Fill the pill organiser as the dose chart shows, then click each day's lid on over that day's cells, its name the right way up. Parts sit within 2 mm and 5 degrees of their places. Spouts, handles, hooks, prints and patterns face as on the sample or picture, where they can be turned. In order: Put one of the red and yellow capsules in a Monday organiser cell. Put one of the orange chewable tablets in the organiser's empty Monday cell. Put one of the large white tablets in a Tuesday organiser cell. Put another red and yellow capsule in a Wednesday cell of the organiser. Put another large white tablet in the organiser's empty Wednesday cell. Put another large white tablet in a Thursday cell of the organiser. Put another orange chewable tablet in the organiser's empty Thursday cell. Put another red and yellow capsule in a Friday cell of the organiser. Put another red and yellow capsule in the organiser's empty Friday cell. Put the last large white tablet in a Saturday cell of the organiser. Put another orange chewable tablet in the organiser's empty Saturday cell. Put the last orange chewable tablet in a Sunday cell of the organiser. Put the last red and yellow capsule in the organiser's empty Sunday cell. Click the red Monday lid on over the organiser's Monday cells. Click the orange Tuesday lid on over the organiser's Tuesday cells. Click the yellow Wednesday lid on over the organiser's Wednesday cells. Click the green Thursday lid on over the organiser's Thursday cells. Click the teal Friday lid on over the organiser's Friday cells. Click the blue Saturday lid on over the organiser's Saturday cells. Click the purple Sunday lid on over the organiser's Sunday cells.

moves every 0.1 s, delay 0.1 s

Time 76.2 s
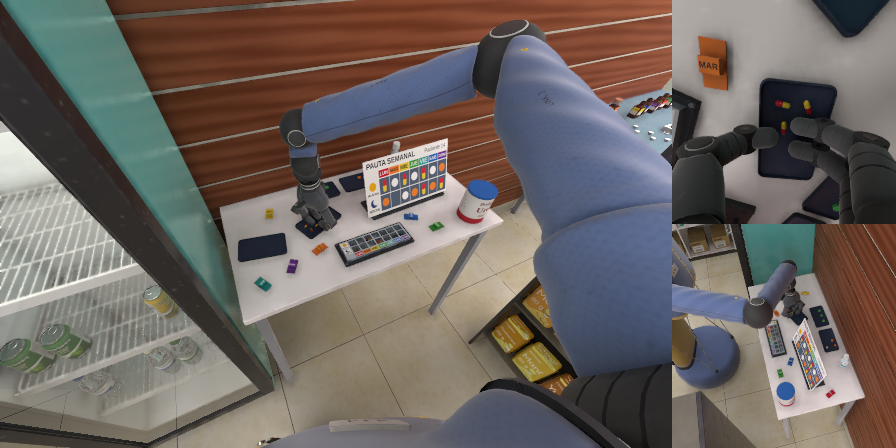C548 R486669405508599509425500567011t500482658i515516660m485516660e576540384

Rt500503501i500495500m500495500
Rt500503501i500495500m500495500
Rt500504500i500495500m500495500
Rt500504500m500497500
R499497499t500501499i500499499m500500499
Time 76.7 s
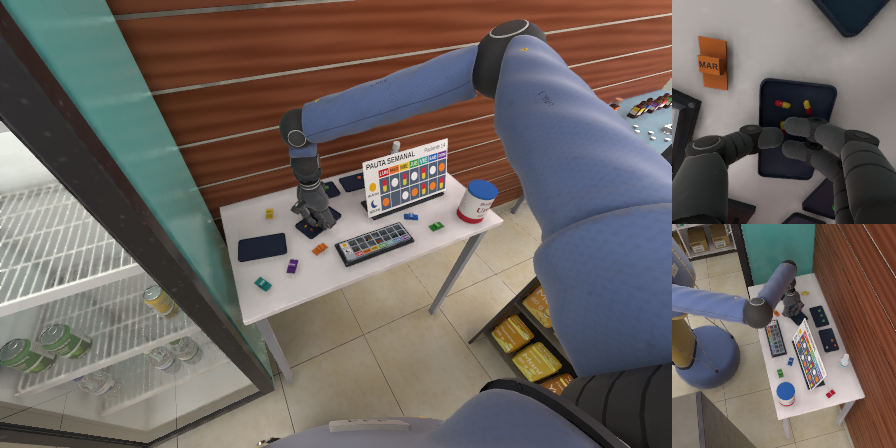C548 R486669405508599509425500567000t500488659i515509661m485508660e576540384

R499496499t500502498i500497498m500500499
R499494499t500502497i500496497m500499499e497494500
R500492499t500503498m500498500e498487499
hold
R499497499m500499500
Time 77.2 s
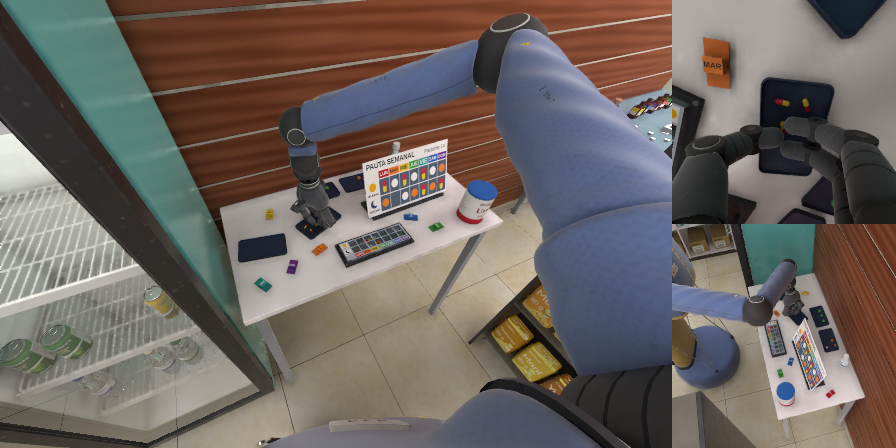C548 R486667405508599509425500567000t500488658i515509661m485506659e576537383

Ri500495497
hold
R500498498500499500500
R506495497500495500500
R513491496499489500500i500496498
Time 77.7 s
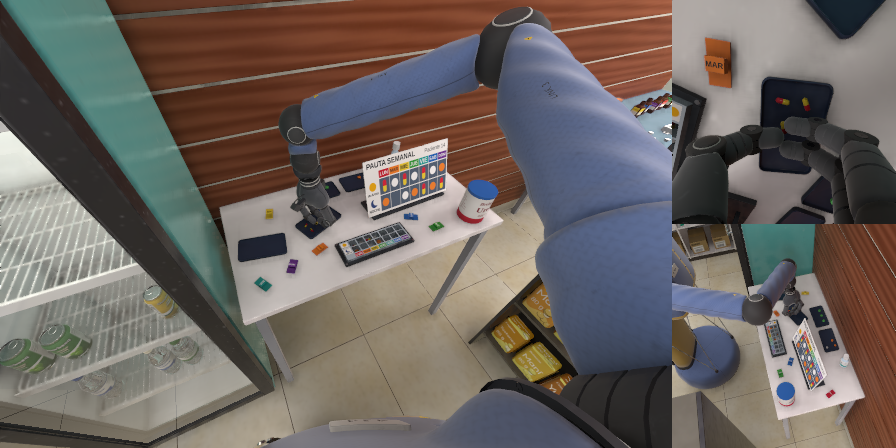C548 R486667405508599509425500566000t500488659i515509661m485506659e576536383

R525490493498479501500
R535492491498471501500e545489489
R541494490498467501500t500502499e550489486
R542495490497465501500i500495497e550493484
R542497490497465500500e547495483
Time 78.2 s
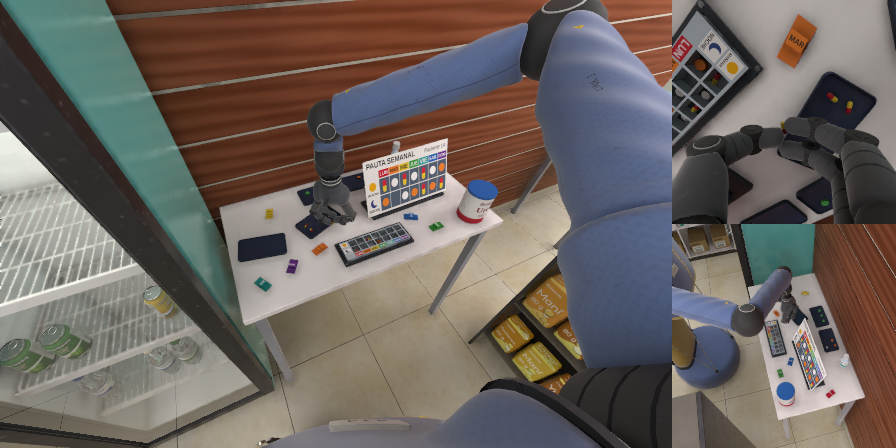C548 R501663401502600509404500529000t500488659i515510661m485506659e594531378

R542498490497464499500e545494482
R542498490496464499500e541496482
R541500490496465499500e535498483
R538502491497468498500e532497484
R534503492498471498500e526497486
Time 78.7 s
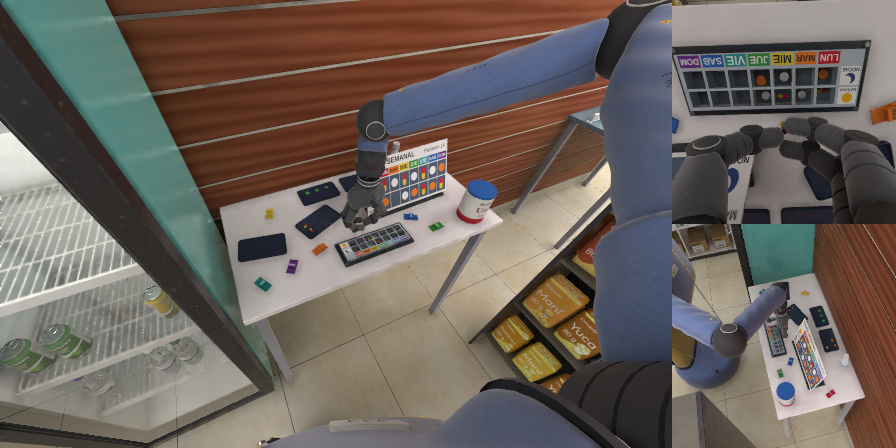C548 R524663396498600503407500463000t500488659i515509661m485506659e618527369

R525503493499478498500e519502490
R517504495499485499500e516511493
R509504497499492499500e512514496
R503502499500497499500e506513499
R500500499e503509500
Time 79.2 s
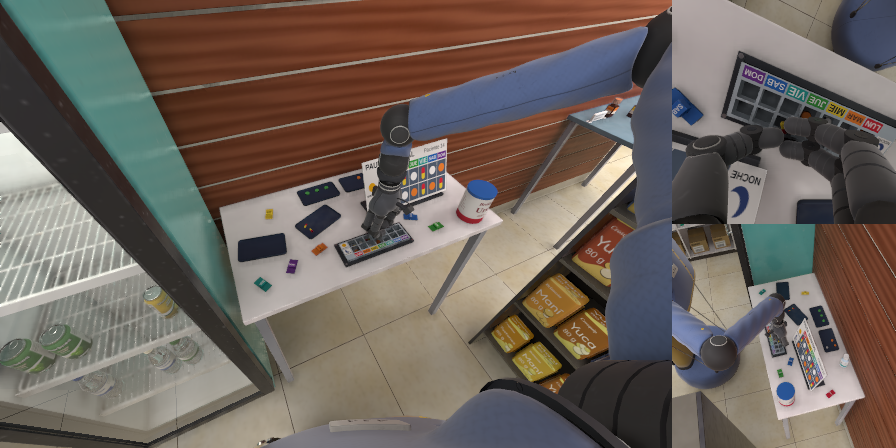C548 R537666393499600500426500432000t500488659i515509661m485506659e628530363

hold
hold
R499501499
R500502500t500502499i500496498
Rt500501500i500499499
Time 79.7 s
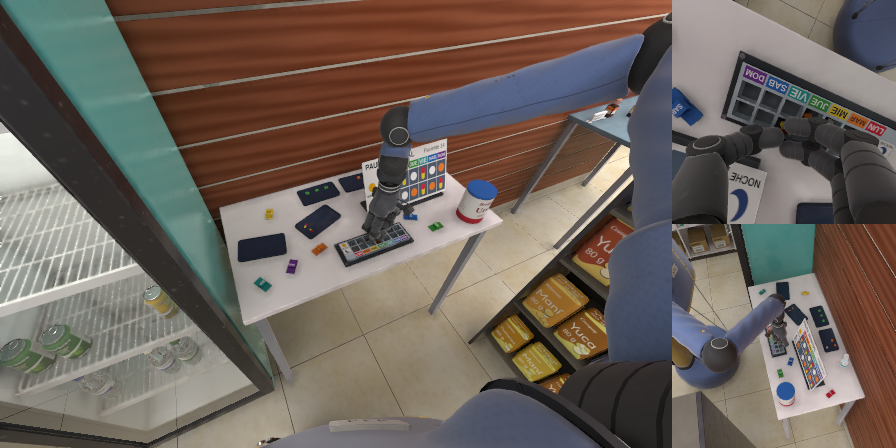C548 R537667393500600500427500432000t500488659i515509661m485506659e628532364

R499499499t500499500i500501500m500501500
Rt500498500i500503500m500503500
Rt500496500i500504500m500504500
Rt500495500i500505500m500505500
Rt500494500i500506500m500508501
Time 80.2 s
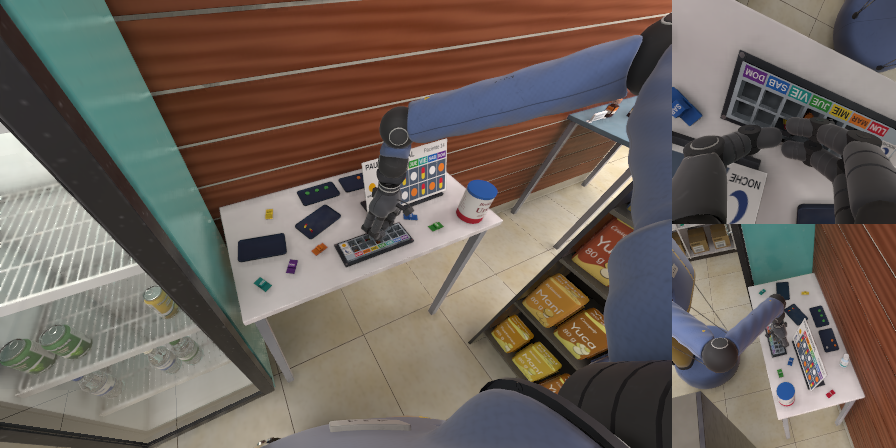C548 R537667393500600500427500432003t500485659i515512660m485509659e628532364

Rm500507501
hold
Rm500503500
Rt500501500
hold
hold
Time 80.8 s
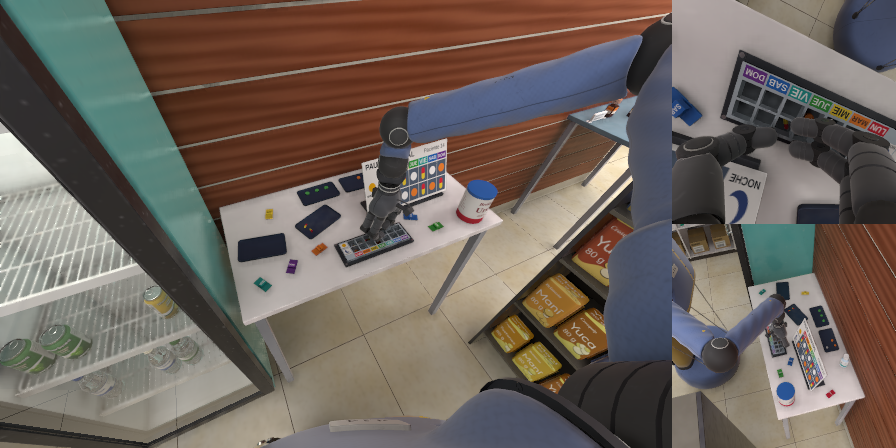C548 R537667393500600500427500432014t500481659i515517660m485517660e628532364

R496492499500502500500
R490485500500505501500
R477481503501510501500
R465482505502516501500e477494512
R456486506502521501500e467497517
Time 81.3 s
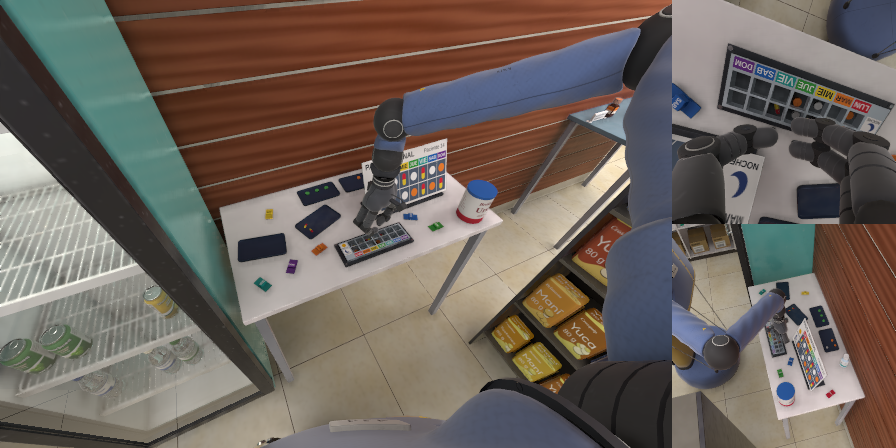C548 R530661395499600501419500441013t500481659i515517660m485517660e625530365

R453491507502522501500e465500518
R452494507503523501500e463502518
R453497507503523501500e460505518
R453499506503522501500e459507517
R452501507503523501500e457508516
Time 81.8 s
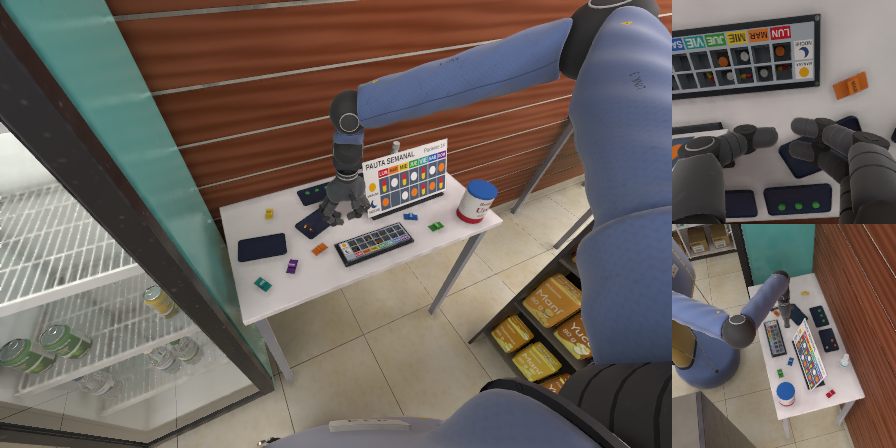C548 R505658399499600506402500479013t500481659i515517660m485517660e605529375

R452504506503523501500e453511515
R454506506503522500500e454511513
R459509506503520500500e456514511
R464512505503517500500e461516509
R475513503502511500500e472514506
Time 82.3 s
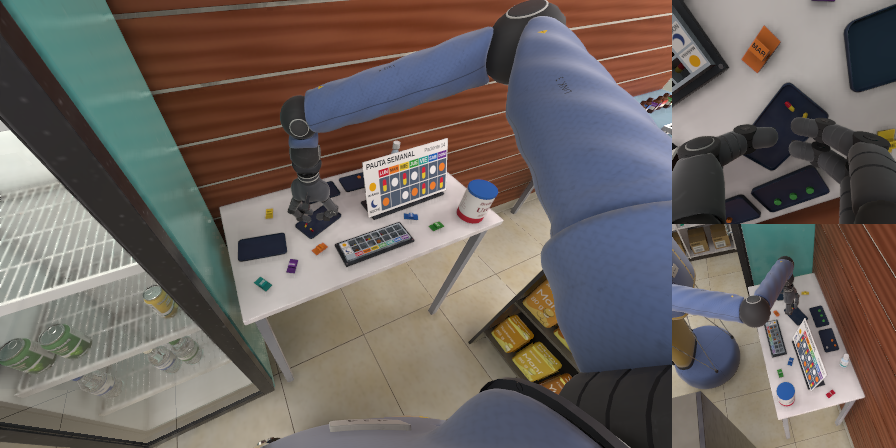C548 R481662403503599510402501520013t500481659i515517660m485517660e579534382

R486513501501507500500
R494508500
R498504499
hold
hold
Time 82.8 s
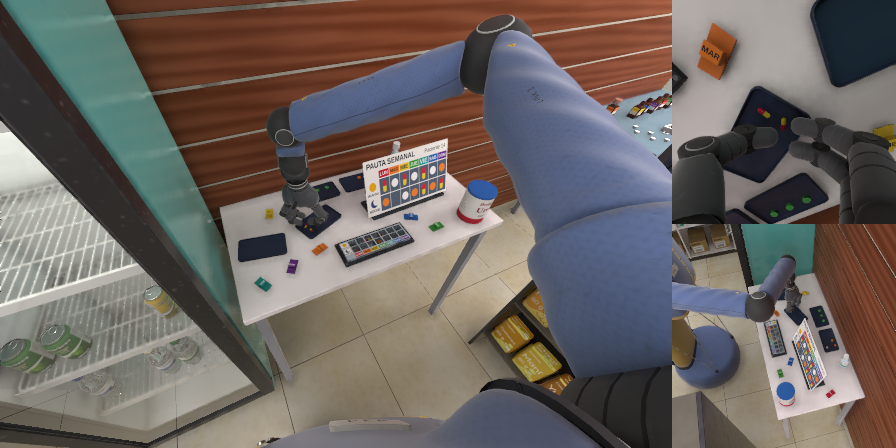C548 R476667404504599511404500529013t500481659i515517660m485517660e570539384

hold
R499501498
R498503497
R499503498
R499502499
hold
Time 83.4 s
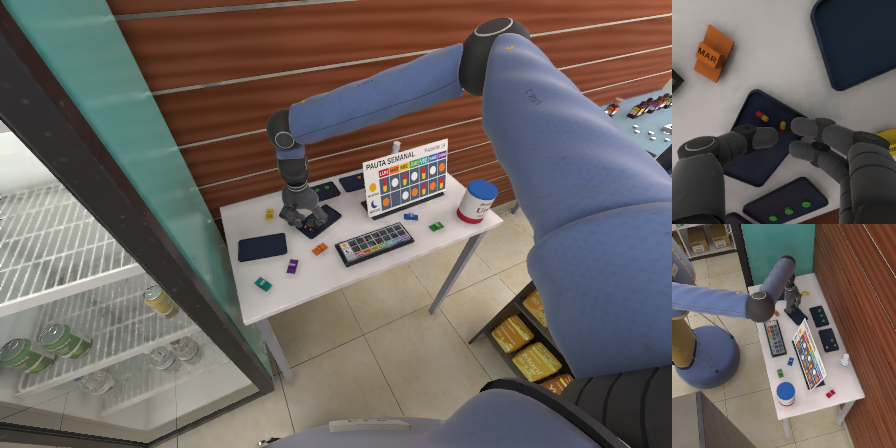C548 R476669404504599511404500529013t500481659i515517660m485517660e570540384

hold
R500499499t500505500i500496500m500496500
Ri500495500m500495500
Rt500505500i500495500m500495500
Rt500504500i500495500m500495500
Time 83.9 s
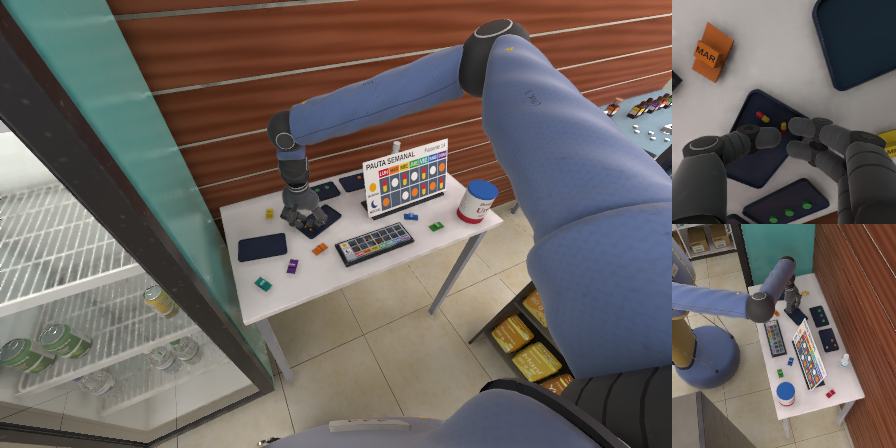C548 R476669404504599511404500529005t500486659i515513660m485514660e570540384

Rt500504500i500495500m500495500
Rt500504500i500495500m500495500
Rt500500499i500499499m500500499
R499498499t500501498i500498498m500500499
R499496499t500502497i500497497m500500499
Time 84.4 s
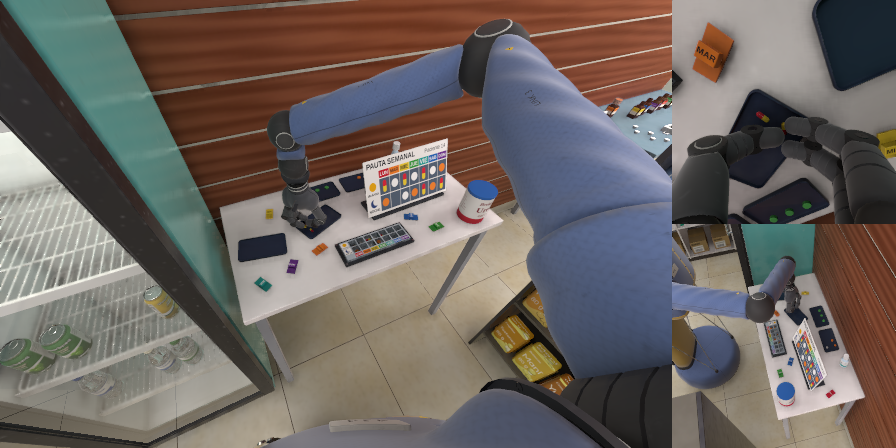C548 R476669404504599511404500529000t500488659i515510661m485508659e570540384

R499493499t500503498i500497498m500498499
R499492499
R500494499m500499500
hold
hold
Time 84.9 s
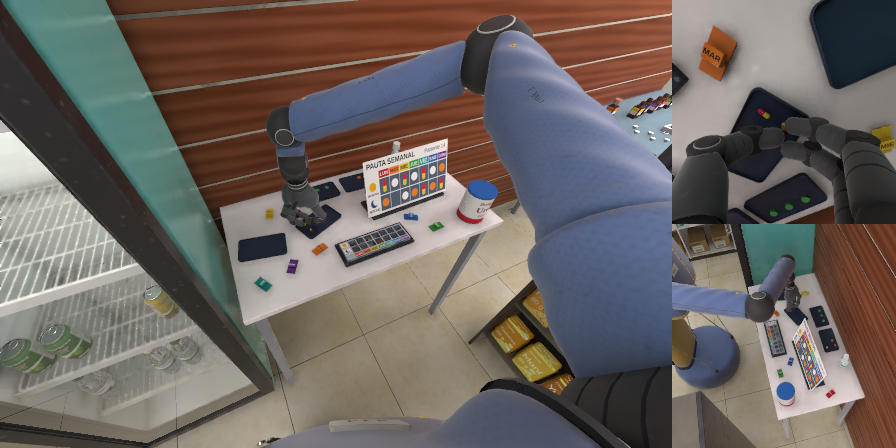C548 R476667404504599511404500529000t500489658i515510660m485507659e570539384

hold
R507495496500497500500
R517491494500492500500t500502499
R532490492499485501500e537490493
R543492489497480501500
R550493487497477500500
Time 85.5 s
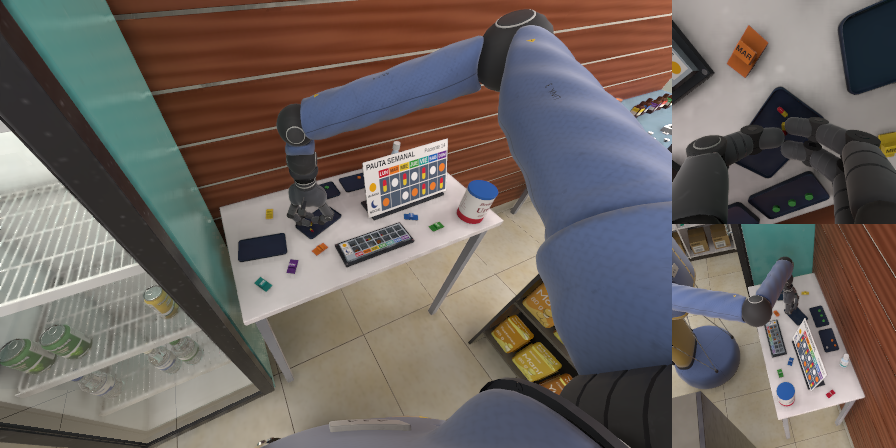C548 R484664402502599511401500517000t500489658i515510660m485507659e580536383

R553495486497475499500e556493484
R553497486497474499500e553494482
R553498486496475499500e552496480
R553499487497475499500e550497478
R553500487497475498500
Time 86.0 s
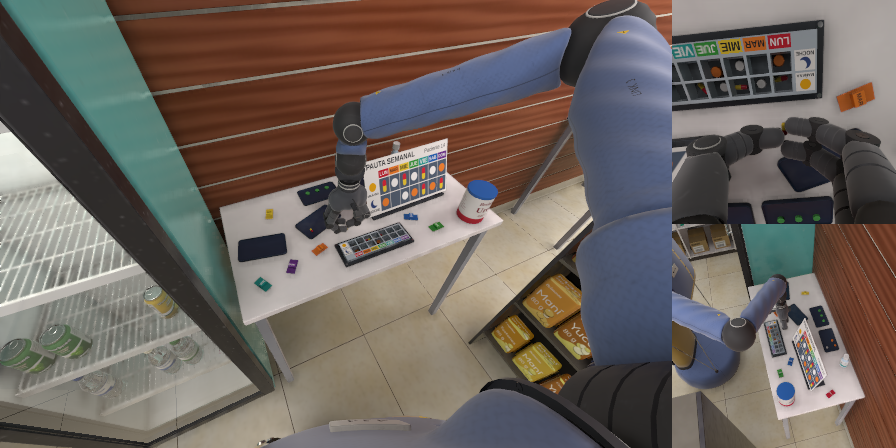C548 R511663394498600505404500471000t500489658i515510660m485507659e609532373

R548502487497477498500
R542502489498480498500
R532504491498485498500e524502486
R521505494499490498500e513501492
R511504496499494499500
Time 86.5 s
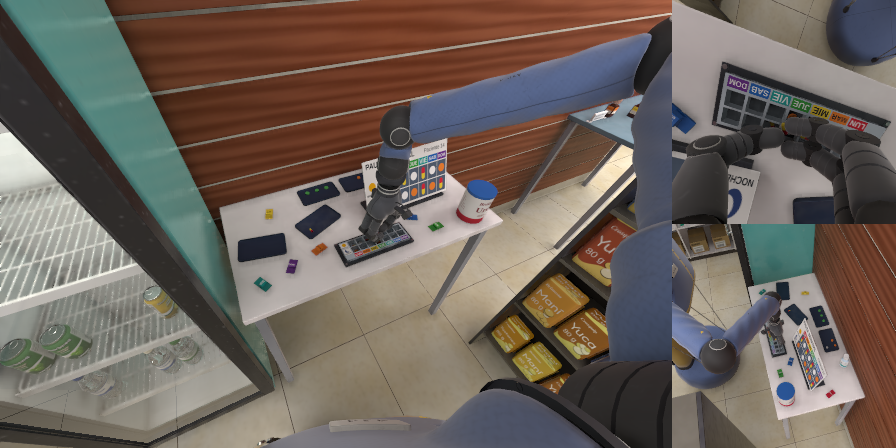C548 R536664389499600501423499436000t500489658i515510660m485507659e630531362

R504502498
hold
R499499499501500499500
hold
hold
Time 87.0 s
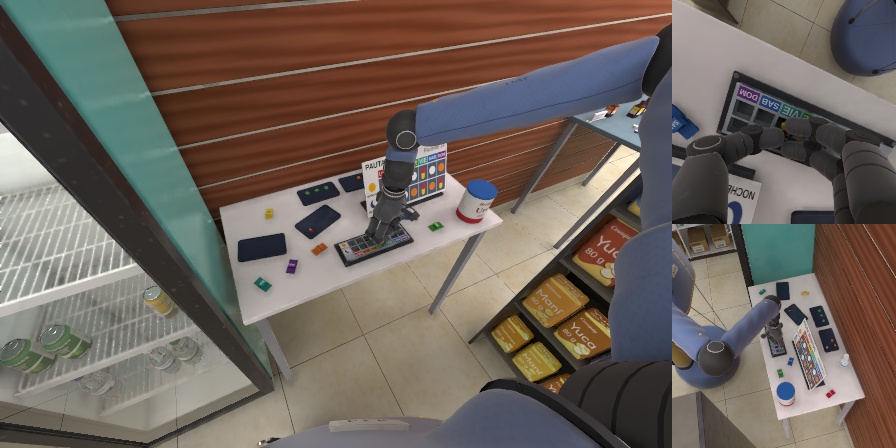C548 R539666388500600500427500432000t500489658i515510660m485507659e631532361

R500499499
R500501499t500501500i500497499
Ri500499500
Rt500499500i500501500m500501500
Rt500498500i500503500m500503500
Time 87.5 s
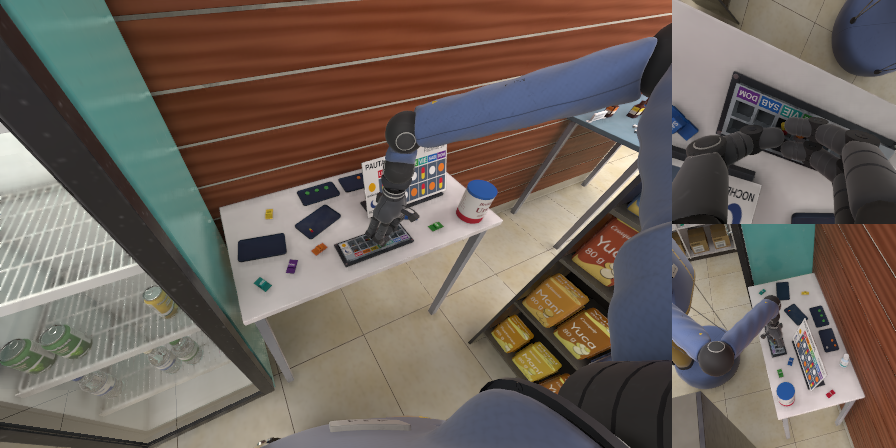C548 R539667388500600500427500432000t500488659i515510660m485507659e631532362

Rt500496500i500504500m500504500
Rt500494500i500506500m500508501
hold
Rm500505501
hold
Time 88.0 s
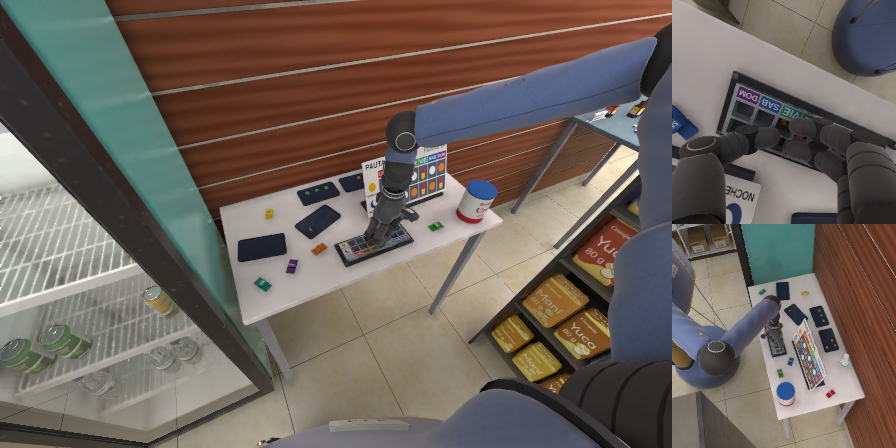C548 R539667388500600500427500432010t500483659i515516660m485514660e631532362

hold
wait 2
R500489499500499500500
R500478500499498500500
R499464502499493499500e502481495
R499453506499487498500e498472495
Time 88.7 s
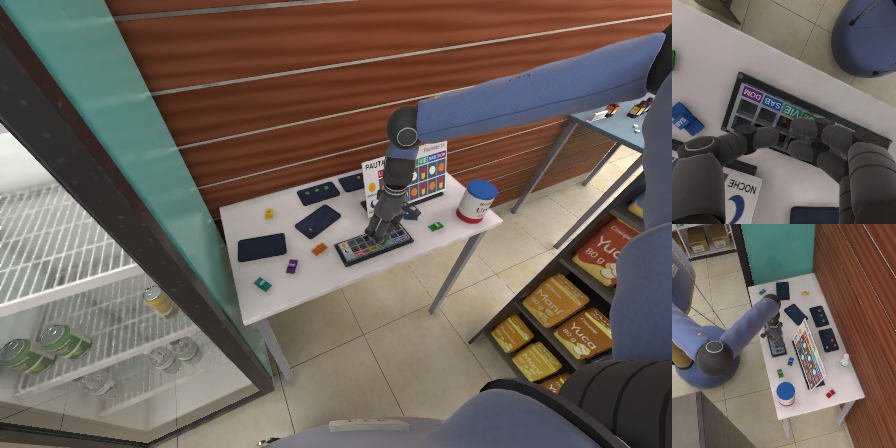C548 R539663388500600500428500431012t500482659i515517660m485516660e632530360

R498449513498481497500e490468498
R497450520497477496500
R495454526497474495500
R494459530498472495500
R493463534499470494500e463462507
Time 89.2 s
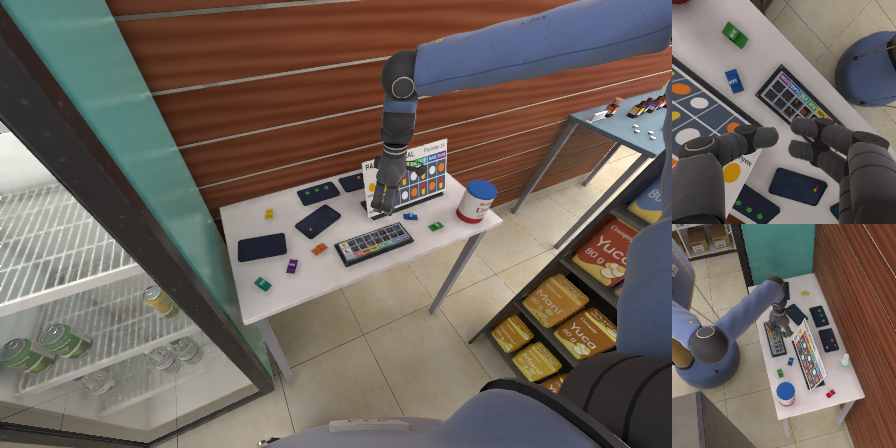C548 R539637397505600497458500409012t500482659i515517660m485517660e627513360

R492467537500470494500e457455505
R491470539500469494500e459464505
R493475540501469494500e464477506
R493481542502469494500e467485507
R493485543503468494500e470489506
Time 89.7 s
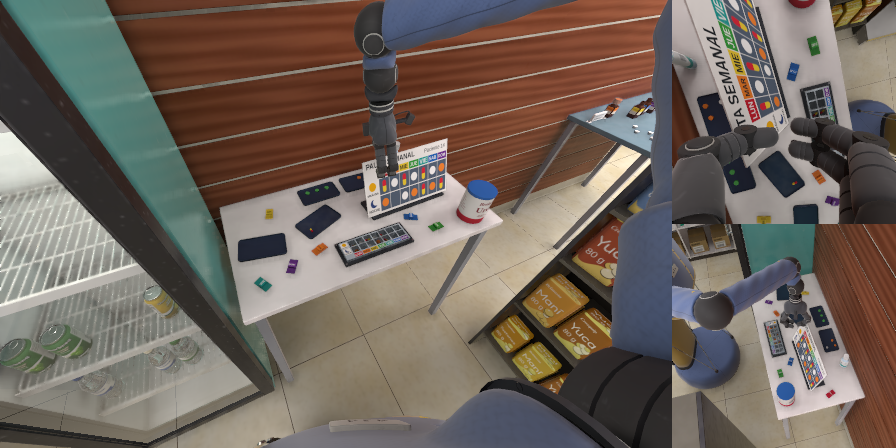C548 R536621418516599502515499401012t500482659i515517660m485517660e607494363

R494491544503467495500e476496507
R495496544504467495500e485504508
R497504543505467496500
R498513542505467496500e498517509
R501523538506468497500e510531511
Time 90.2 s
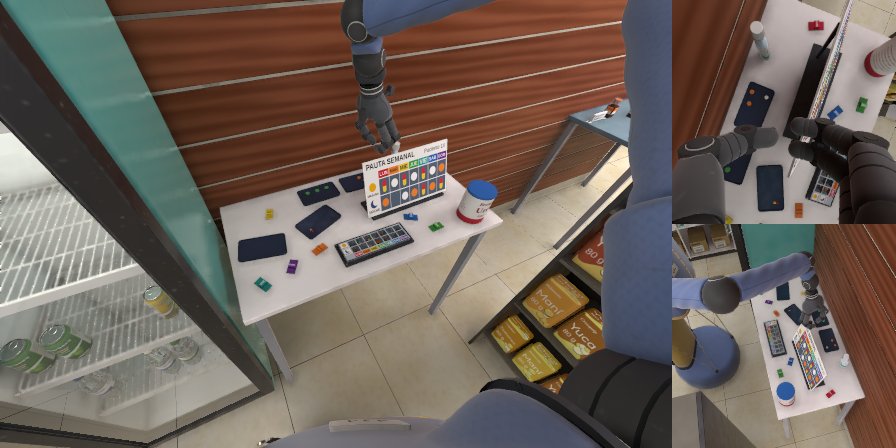C548 R533618443519597517569499428012t500482659i515517660m485517660e595492366

R502532534506470498500e524548512
R505541528506474499500e532562512
R507548521505478499500e530560509
R507553514505482500500
R505553508504486500500
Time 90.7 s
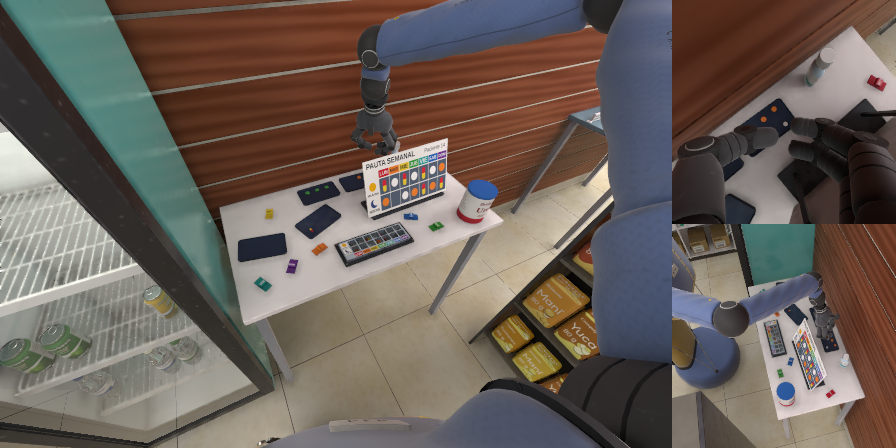C548 R535636461510594532596499472012t500482659i515517660m485517660e604514371

R504550504503491500500e515547504
R503545501502495501500
R504537499501498501500
R501525498501499501500
R499513498
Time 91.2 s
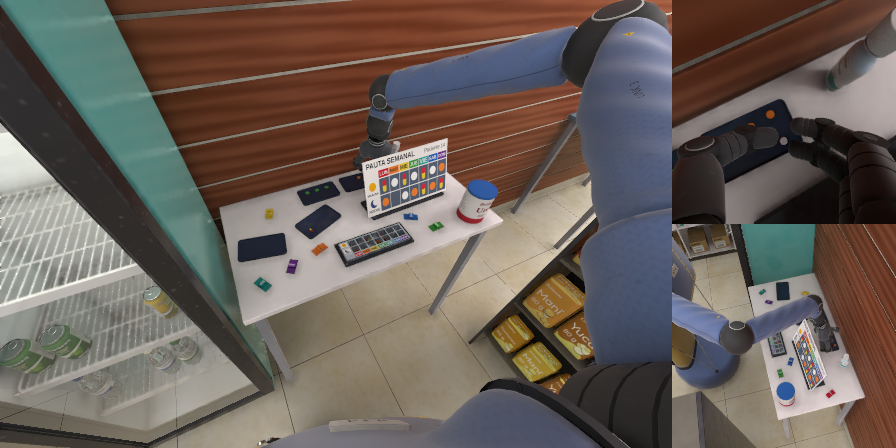C548 R537661464505593536599499488012t500482659i515517660m485517660e609533373

R499505498
hold
hold
R500499499
hold
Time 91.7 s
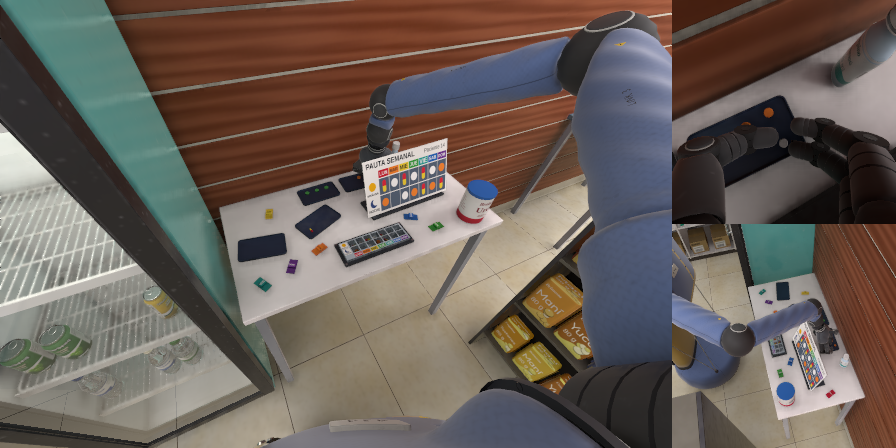C548 R537666464504593537599500488012t500482659i515517660m485517660e610536374

hold
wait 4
R499500501
R498503502
R498504501
R499503500
